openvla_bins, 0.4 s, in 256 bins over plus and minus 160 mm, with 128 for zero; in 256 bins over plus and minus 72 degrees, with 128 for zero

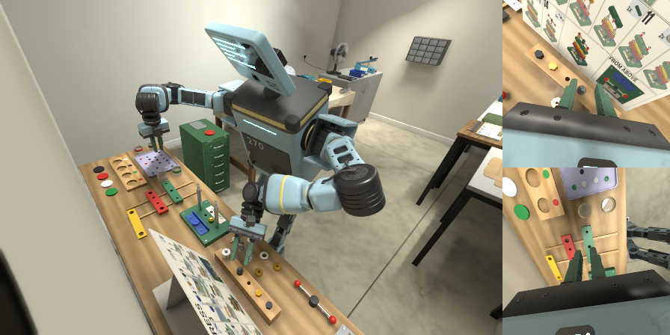R -404 -84 1023, -5 81 59, 75 -36 55, 15. L -35 283 734, -26 96 -7, -94 -23 25, 33. Base. Camera 761, 5 -82 -58

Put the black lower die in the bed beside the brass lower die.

128 128 128 128 128 128 35 128 139 131 128 128 128 78 128 128 128
